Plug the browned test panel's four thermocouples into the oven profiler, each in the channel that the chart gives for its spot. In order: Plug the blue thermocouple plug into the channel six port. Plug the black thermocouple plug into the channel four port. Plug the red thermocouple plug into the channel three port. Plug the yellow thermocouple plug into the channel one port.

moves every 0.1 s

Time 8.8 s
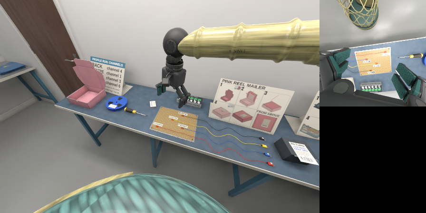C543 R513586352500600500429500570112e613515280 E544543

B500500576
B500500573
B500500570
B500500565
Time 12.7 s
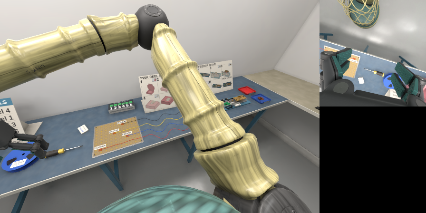C541 R395590291499600503406500465105e492515356 E475541

R532515531505510502500
R535516534506511502496
R538517536506511501500
R538517536506511500496
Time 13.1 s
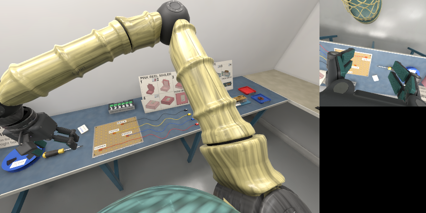C541 R410597306498599512402500480095e509513362 E475541

R537517536506512500500
R536517536506512500497
R537517535506511500500
R538517536506511500495
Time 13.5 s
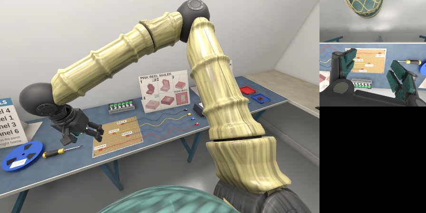C541 R426605322500598520400500497087e525512366 E475541

R537517536506512500500
R537517536506512499496
R537517536506512499500
R537517536506512499496e532505505
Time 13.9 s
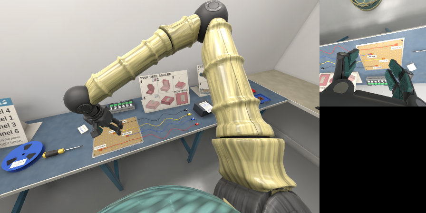C541 R443613338504596528401500515078e540512368 E475541

R537517536506511498500e530507505
R538517535506511498496e528507503
R538516534507512498500e530506503
R540516532507512498496
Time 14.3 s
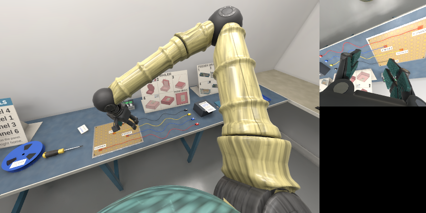C541 R460620353512593535405500532069e554516370 E475541

R542516530506511497500
R543515529505511497496
R545515526506512497500e531509500
R547514524506512497496e531510499
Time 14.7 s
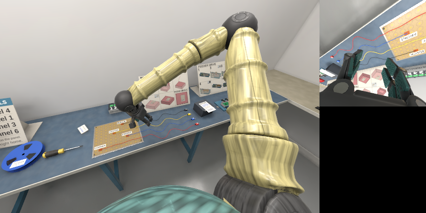C541 R479627364521589540412500548060e568519370 E475541

R547514523505512496500e530509498
R547514523505512496496e530509497
R547514523505511496500e530510496
R547513523505511496496e530511496
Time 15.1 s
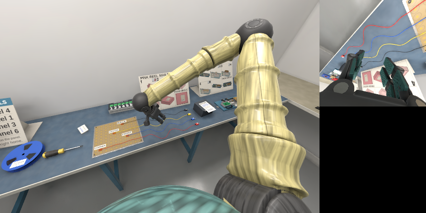C541 R500633374532585541422500562052e582524368 E475541

R548514523505512495500e529512496
R548514523505512495496e527513495
R547514524505512495500e527513495
R547513524505512495496e526512494
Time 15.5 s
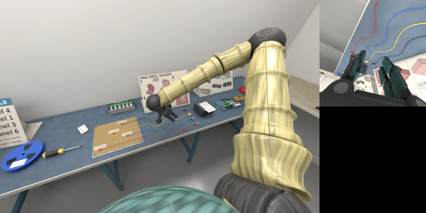C541 R520640384545580540434500575043e596529366 E475541

R547514523504512495500e524512494
R547514523504512495496e523514494
R547514523504511494500e522513494
R546515522503511494500e521513494
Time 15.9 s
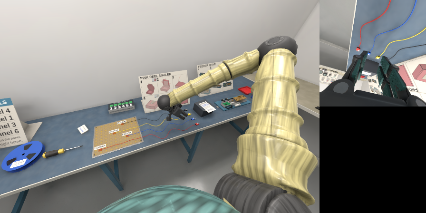C541 R541646394557574535448500585038e607535363 E475541

R542517521502511496497
R537518518502510497500
R529516513502508497500
R521514509501506498500
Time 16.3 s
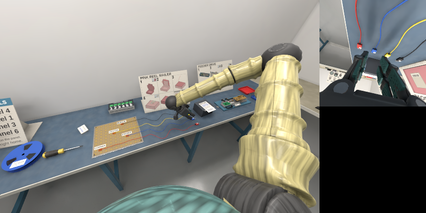C541 R556654400564571528460500592035e613540361 E475541

R513510506500504499500
R509507505500503499500
R506505503
R505504502501501500500
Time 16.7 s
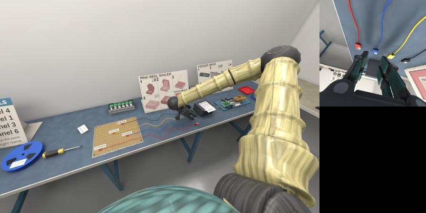C541 R560657402566571526463500593035e614543361 E475541

R502502501501501500500
hold
hold
hold
R500499499
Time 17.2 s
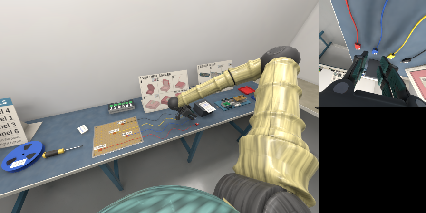C541 R561657402566571526464500593035e614543361 E475541

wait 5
R499499499
hold
hold
R499500500
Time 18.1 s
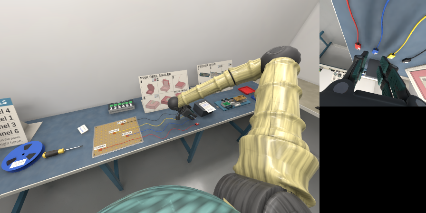C541 R560657402566571526464500593035e614543361 E475541

hold
R501501500
R504504502
R508508503
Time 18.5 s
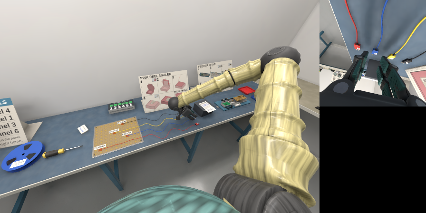C541 R562659403566571525464500593035e614543361 E475541

R510510504
R509510504500501500500e506508499
R506507503
R504505502
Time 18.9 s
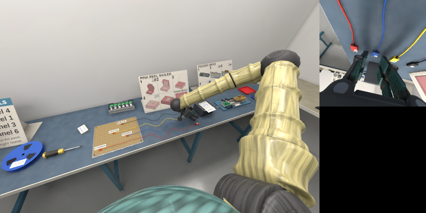C541 R565663404566571525465500594035e616546361 E475541

R503503501
R502502501
R502502501
hold
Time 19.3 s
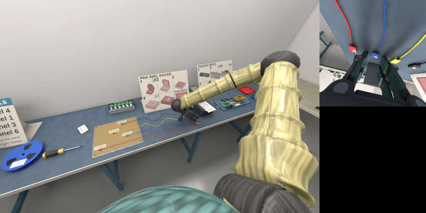C541 R566664405566571525465500594035e617547361 E475541

hold
R499499499500500500480
hold
hold
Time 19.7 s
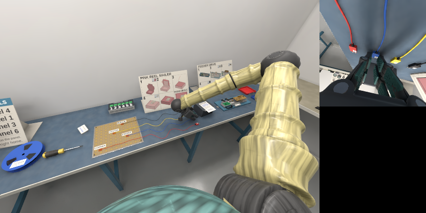C541 R566664405566571525465500594017e617547361 E475541

hold
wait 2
R496490499500497501500
R491480497499494502500
R483472493498491503500
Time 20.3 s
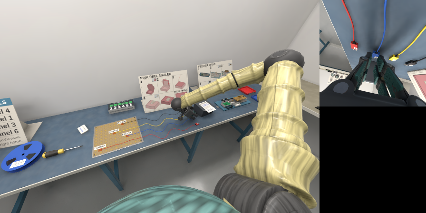C541 R565660404564572527461500592017e618545359 E475541

R476469490498488504500
R465471488497486505500e506487492
R456476484496485506500e497489498
R451483482495485506500e488488504
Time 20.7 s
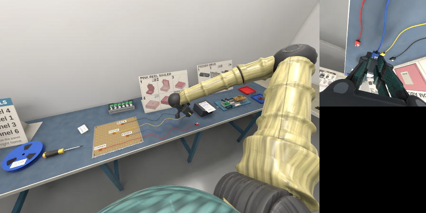C541 R550648400552578536443500582017e620539356 E475541

R449486481495485506500e483487507
R449487481494485506500e480488508
R448488482494485506500e479487508
R447489485493484506500e477488509
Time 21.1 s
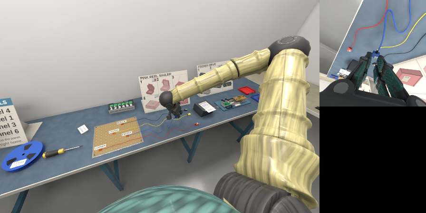C541 R528642392536584539426501567017e611533359 E475541

R446490491493484506500e475489510
R446493503493484505500e473493512
R447497515492484505500e472496512
R449499522492484505500e472498512
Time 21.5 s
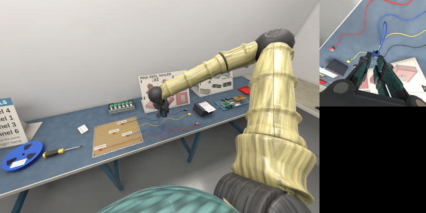C541 R506639392521591537412501548017e599530364 E475541

R449499525492485504500e472502514
R449499526492485504500e470504514
R449500527492484504500e467506514
R450500526492484503500e467507514
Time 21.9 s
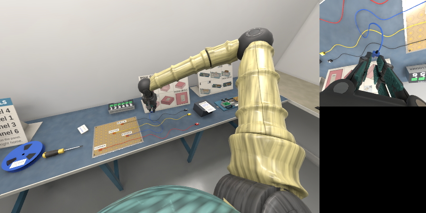C541 R484639403509595529404501527017e586530370 E475541

R450499526492485502500e466509514
R449499526492485502500
R449500526492484502500
R450500526492484501500
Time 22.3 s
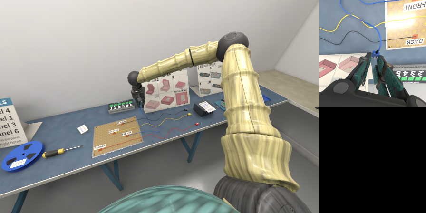C541 R463638414502598517400501504017e570535376 E475541

R452501526493485500500
R457507525493486500500
R465513522493486500500
R477517517494489500500
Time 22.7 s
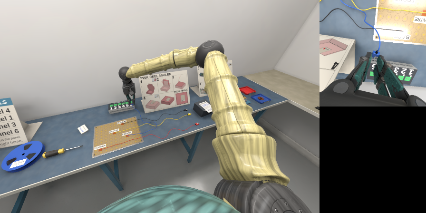C541 R445641424500600506402501482017e552543381 E475541

R488518513496492500500
R494516509498494500500
R496513505499495500500
R498510503499497500500
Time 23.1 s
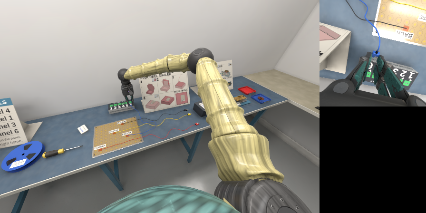C541 R441647429500600501404500472017e546550383 E475541

R499508502499498500500
R501503502
hold
hold
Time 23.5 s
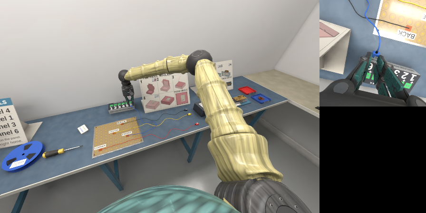C541 R441649429500600500404500470017e545552383 E475541

R500500499
hold
hold
hold
R499504502
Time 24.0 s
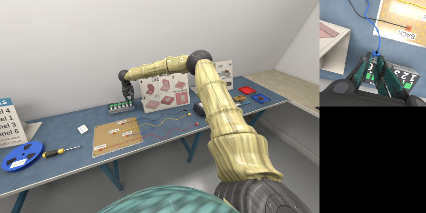C541 R441650429500600500404500470017e545552383 E475541

R498508505
R498510507
R498510507
R498506506
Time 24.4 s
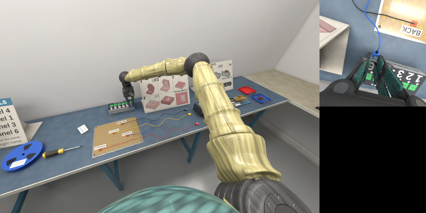C541 R440654432500600500404500471017e543555384 E475541

R497501505501500500500
R497497505505500501500
R498495505508500503500
R499494506511500504497
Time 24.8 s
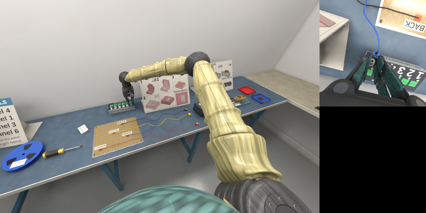C541 R440653435497600508404500471017e544554384 E475541

R498495506512500504500
R498497505512500503500
R498497505511500503500
R499497503507500502500
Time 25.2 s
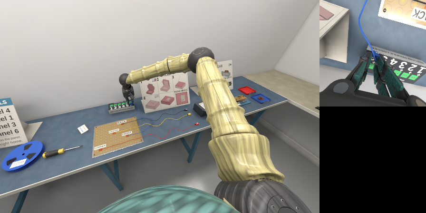C541 R439651437493597524405500470017e546549383 E475541

R500496501503500501490
R500493500
R500491501
R498492505
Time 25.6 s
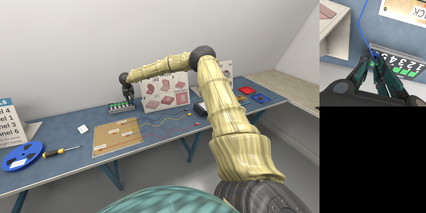C541 R439648437492596525404500470016e547547382 E475541

R496496511
R494500517
R493501521
R494501519500500500500
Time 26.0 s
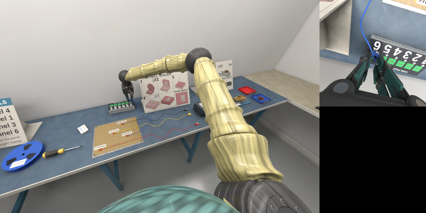C541 R436648445492597525404500470016e544550383 E475541

R495501514
R497501510
R497501508
R498500505
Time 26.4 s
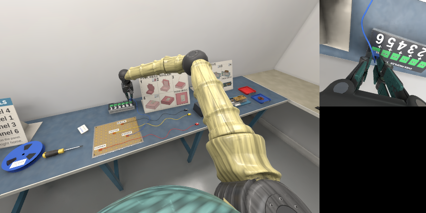C541 R435649449492597525404500470016e541552383 E475541

R498500503
R499500502
hold
hold
hold
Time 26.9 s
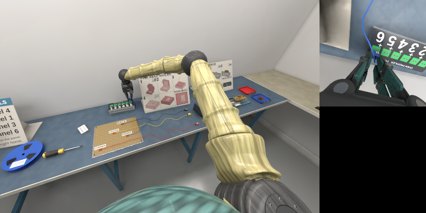C541 R435649450492597525404500470016e540553383 E475541

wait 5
R500501500
R500502500
R500504500
R500504499
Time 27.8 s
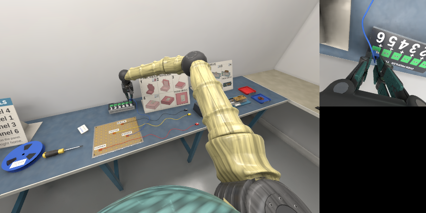C541 R435650450492597525404500470016e540553383 E475541

R500503499
hold
hold
R500504500
R500507500
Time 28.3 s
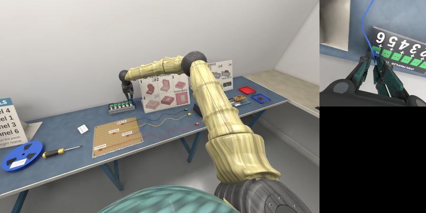C541 R435651450492597525404500470016e540554384 E475541

R500508500
R499509501
R499511501
R499510501
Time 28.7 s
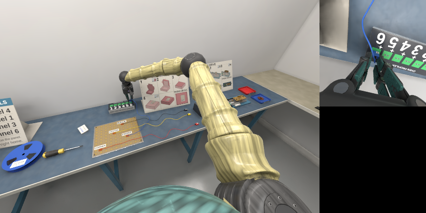C541 R435653451492597524405500470016e539555384 E475541

R500511501
R499511501
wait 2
R499507500
R499503500
